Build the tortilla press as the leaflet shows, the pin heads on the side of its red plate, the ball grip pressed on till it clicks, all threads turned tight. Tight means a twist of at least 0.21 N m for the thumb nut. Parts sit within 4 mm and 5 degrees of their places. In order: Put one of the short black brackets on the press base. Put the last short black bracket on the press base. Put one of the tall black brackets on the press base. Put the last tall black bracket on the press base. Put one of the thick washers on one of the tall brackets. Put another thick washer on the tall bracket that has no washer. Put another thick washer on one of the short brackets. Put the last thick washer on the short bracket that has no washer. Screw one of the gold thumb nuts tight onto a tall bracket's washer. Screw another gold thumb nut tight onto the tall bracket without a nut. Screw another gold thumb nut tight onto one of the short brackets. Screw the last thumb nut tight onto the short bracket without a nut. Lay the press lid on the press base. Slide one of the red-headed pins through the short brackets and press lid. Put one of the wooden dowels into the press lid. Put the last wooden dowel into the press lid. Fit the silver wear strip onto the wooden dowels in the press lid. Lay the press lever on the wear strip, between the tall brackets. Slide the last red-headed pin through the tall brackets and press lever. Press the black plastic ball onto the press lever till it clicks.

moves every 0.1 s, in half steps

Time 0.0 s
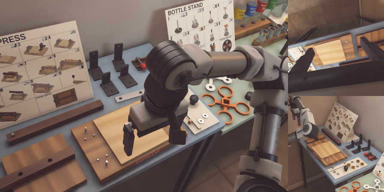C549 R524634333500600501414500449110e598611372

hold
B505498500
B516492500
B530485500
B539480500
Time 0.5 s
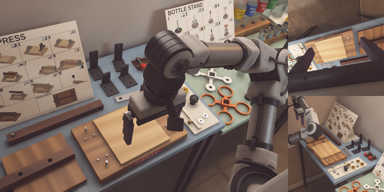C549 R524634343500600501414500449110e598611380

B540480500
B532484500
B517491500
hold
hold
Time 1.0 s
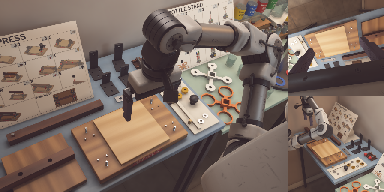C549 R523634356500600501414500449110e597611395

hold
hold
hold
hold
R498512522500508500460
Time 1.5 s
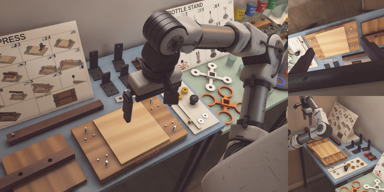C549 R523634356500600501413500450110e597611394

R493528550500518500460
R489542576500530500460
R487550594500538500500
R487556604500540500460e528526504
R487558606502540500460
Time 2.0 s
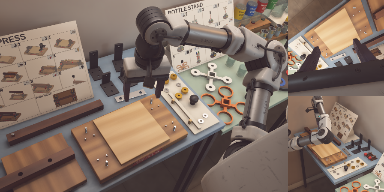C549 R520645377500600500403500476078e603618396

R487556604502540500460
R487556604502540500460
R487558606502540500466
R487556604502540500500
R485556604502540500500
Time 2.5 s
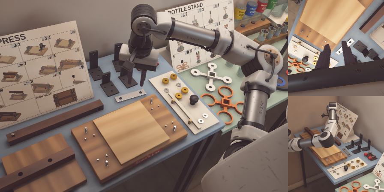C549 R516662408501600500402501518027e604624399

R485556606502540500500
R485558606502540500500
R485558604502540500500
R485556604502540500500
R485556604502540500500
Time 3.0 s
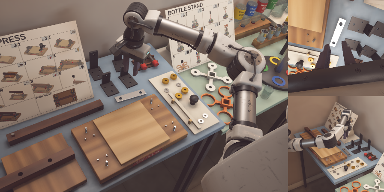C549 R512677437501600499415501553027e596631403

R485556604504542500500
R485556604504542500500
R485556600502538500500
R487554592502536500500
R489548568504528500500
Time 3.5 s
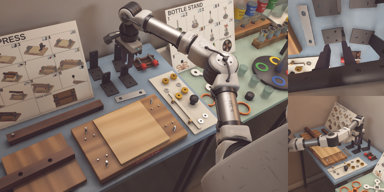C549 R508691461501600499438501578027e580640407

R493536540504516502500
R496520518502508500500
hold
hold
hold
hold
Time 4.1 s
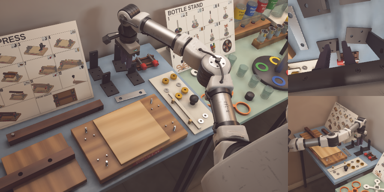C549 R507696466501600500444500583027e575643407

hold
R516494510500502502500
R530488520502506502500
R534490522502508502500
R528494518500506502500
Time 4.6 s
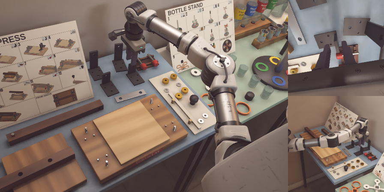C549 R512694470499600501447499585027e578642407

R516498510
hold
hold
R500512500
R502524500
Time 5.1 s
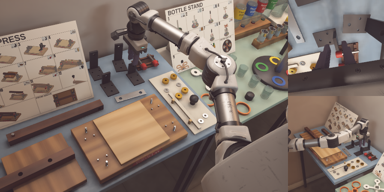C549 R514696471499600501448499586027e579643407

R502534500
R500536500
R498530500
R500518500
R500508498
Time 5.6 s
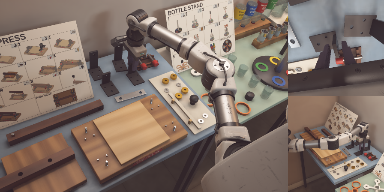C549 R514703471499600500448499586027e580646408

hold
hold
hold
R500500502500500500472
hold
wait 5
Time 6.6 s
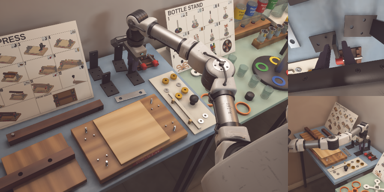C549 R514703471499600500448499586027e580647408

hold
hold
hold
hold
hold
R500488496
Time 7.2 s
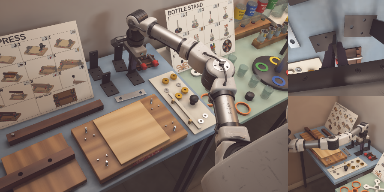C549 R514703471499600500448499586008e580647408

R500464492
R494446470
R483442432
R475454402
R473470390498498500500
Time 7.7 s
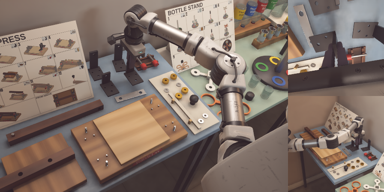C549 R511691458499600501448498585008e587639406

R471484384
R473490384
R473492382
R471490382498498500500
R471490382
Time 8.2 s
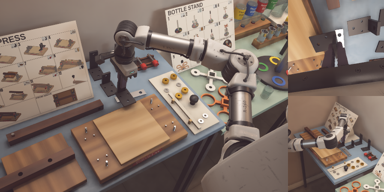C549 R505689429499600501447499585008e593634405

R471492382
R471492382498498502500
R471492384
R471490382498498500500
R471490382
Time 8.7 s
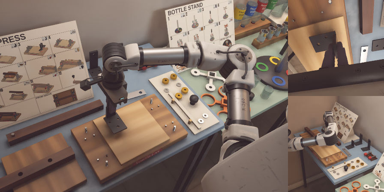C549 R497687397499600501446499584008e587630404

R471492386
R473496388498498500500
R477502406
R485510436
R492512466
